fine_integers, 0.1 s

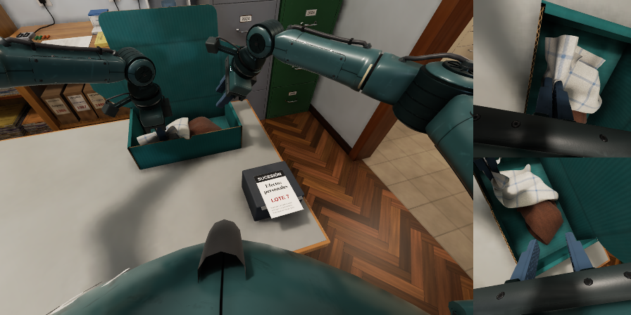R 623 15 166, 33 48 -81, 93 -1 37, 40. L 554 185 89, 11 2 -99, 96 24 11, 3. Base. Head -3 49. Camera 107 -4 490, 66 -3 -75, -5 -100 0
62304,1476,16640,-19693,-21538,-9251,4035,55366,18487,8892,18900,24151,1259,307,0,0,0,-501,8494

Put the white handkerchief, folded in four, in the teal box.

62300,1476,16635,-19692,-21538,-9250,4035,57595,18256,8183,18782,23779,1915,430,0,-2,2,-509,8494
